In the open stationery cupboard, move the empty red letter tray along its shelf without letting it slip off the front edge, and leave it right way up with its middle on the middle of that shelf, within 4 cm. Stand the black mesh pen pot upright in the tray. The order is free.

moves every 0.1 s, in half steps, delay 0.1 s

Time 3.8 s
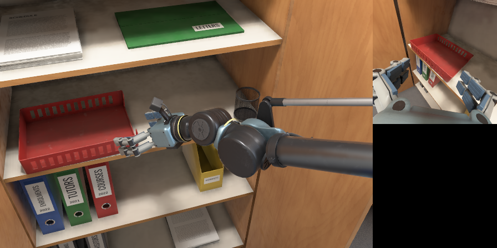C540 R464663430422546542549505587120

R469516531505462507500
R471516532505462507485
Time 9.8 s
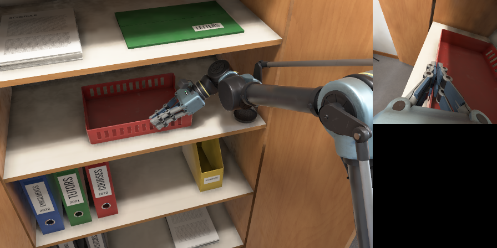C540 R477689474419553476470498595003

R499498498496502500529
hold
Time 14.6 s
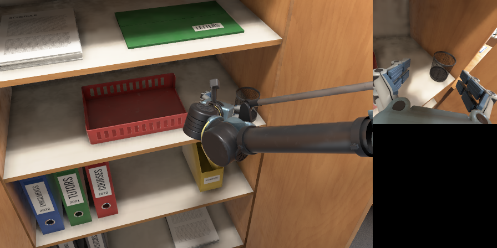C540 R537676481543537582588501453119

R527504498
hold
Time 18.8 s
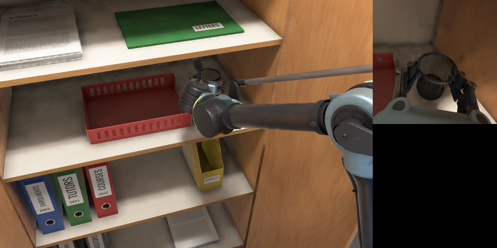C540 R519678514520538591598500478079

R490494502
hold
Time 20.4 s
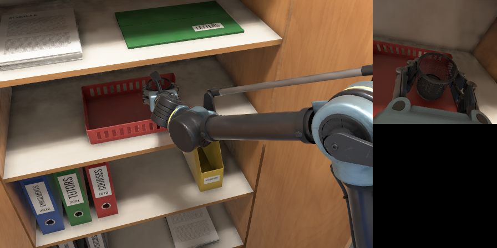C540 R475680501482537591598500519079

R433512487500482500500
R464516494
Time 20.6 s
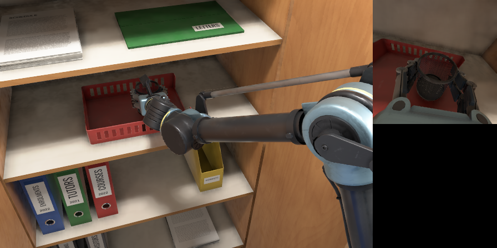C540 R466681499476537590597500526079

R489520498
R499512498
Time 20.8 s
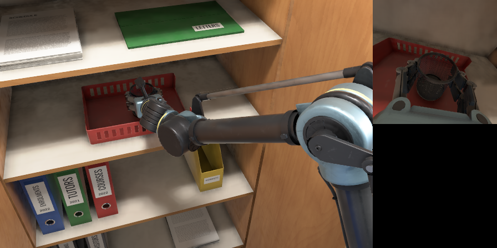C540 R463684499474537589596499529079

R501502497
hold
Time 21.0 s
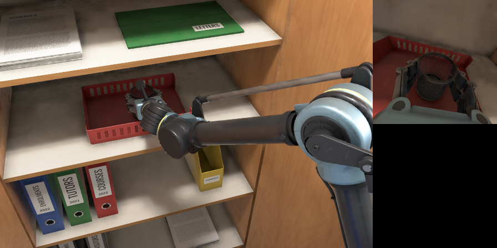C540 R463685499473537589596500529079

hold
R501498497500500500521
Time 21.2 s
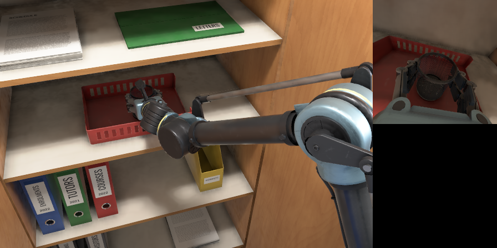C540 R463685499473538589596500529079

hold
hold
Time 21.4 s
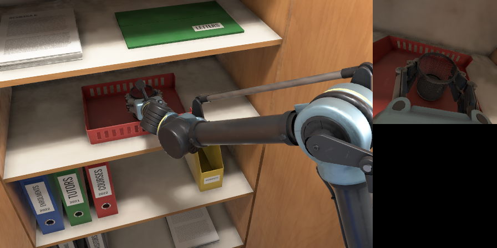C540 R463685499473538589596500529086

R500496500
hold
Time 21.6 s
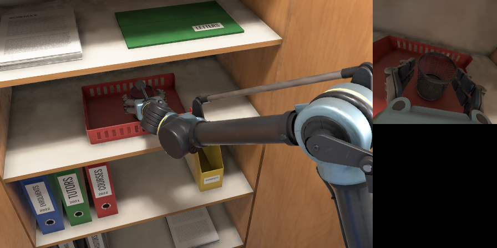C540 R463685499473538589596500529100

hold
R503492490500500500503
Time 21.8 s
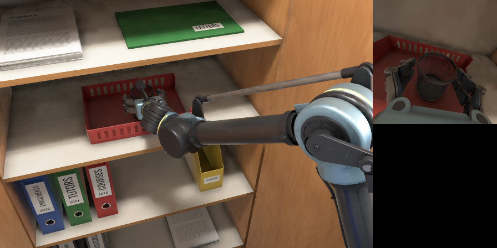C540 R463685499473538589596500529100

R507484478
R510472460501500502510
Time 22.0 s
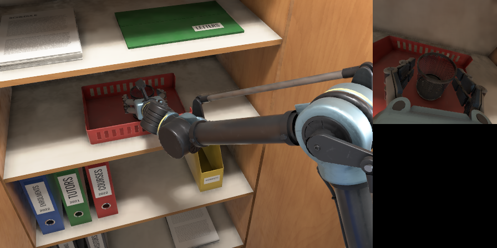C540 R463684498473538589596500529102

R516460441
R521450426500500500511
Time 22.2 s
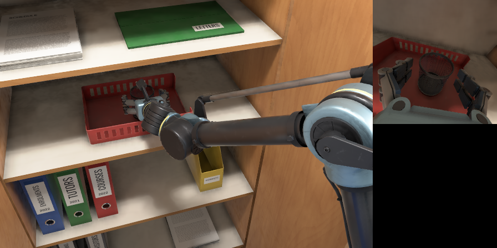C540 R465681493473537589596500529110

R525444418
R525446414
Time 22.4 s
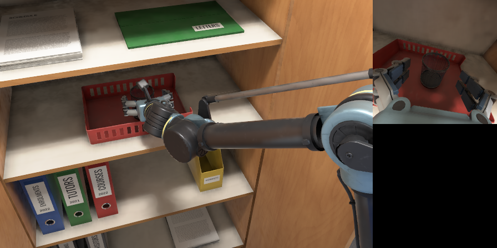C540 R467676485473538589596500529119

R526448411
R526450411
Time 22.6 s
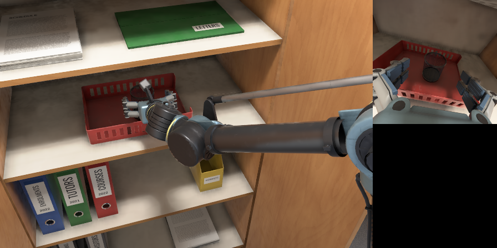C540 R470671476473538589596500529120

R526450409
R527452413
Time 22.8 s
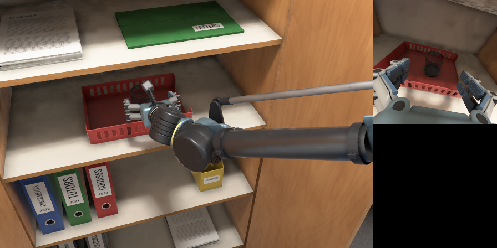C540 R473666467473538589596500529120

R524456416
R521464430
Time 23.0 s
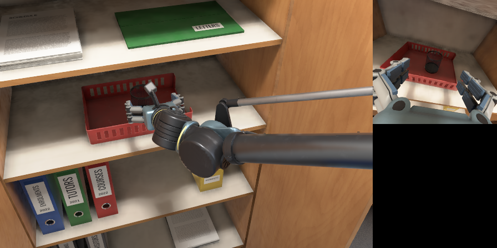C540 R475661458473538589596500529120

R514474448
R510484469
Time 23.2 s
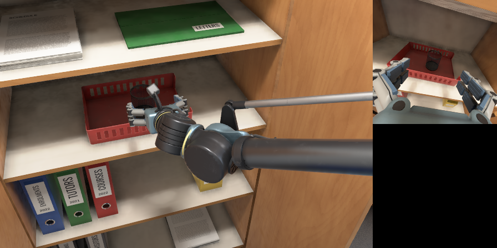C540 R477658452473538589596500529120

R503492486
R500496496
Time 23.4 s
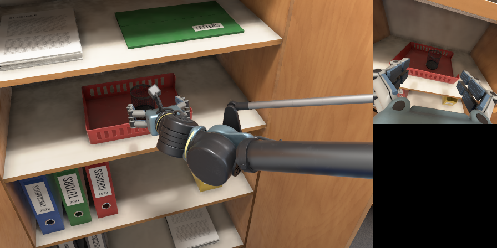C540 R478656449473538589596500529120

hold
hold
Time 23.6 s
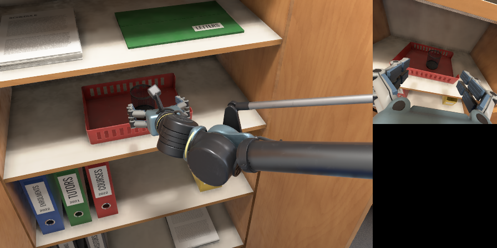C540 R478656449473538589596500529120

hold
hold
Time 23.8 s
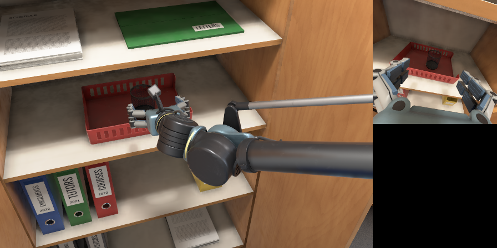C540 R478656449473538589596500529120

hold
hold
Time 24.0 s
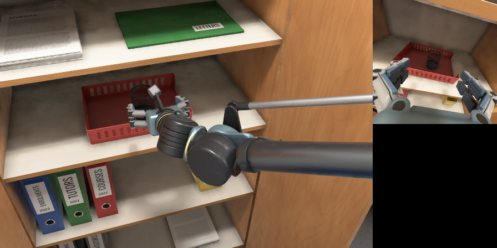C540 R478656449473538589596500529120

hold
hold
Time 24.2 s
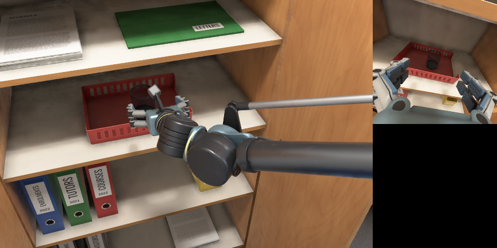C540 R478656449473538589596500529120

hold
hold
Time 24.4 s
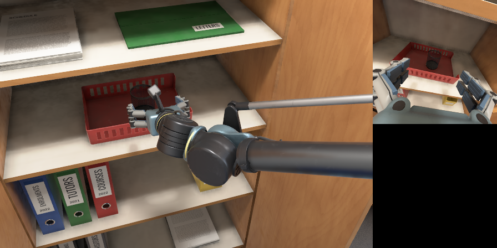C540 R478656449473538589596500529120

hold
hold
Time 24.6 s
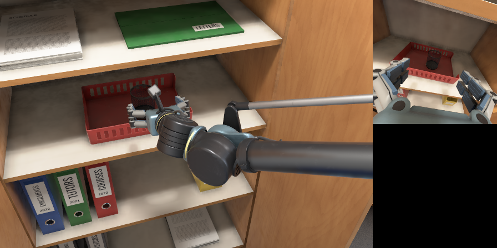C540 R478656449473538589596500529120

hold
hold
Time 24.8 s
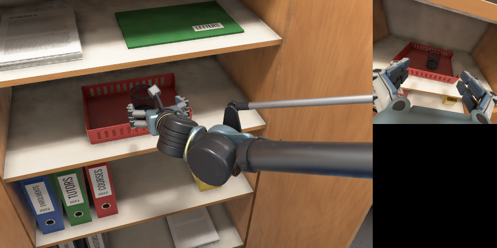C540 R478656449473538589596500529120

done
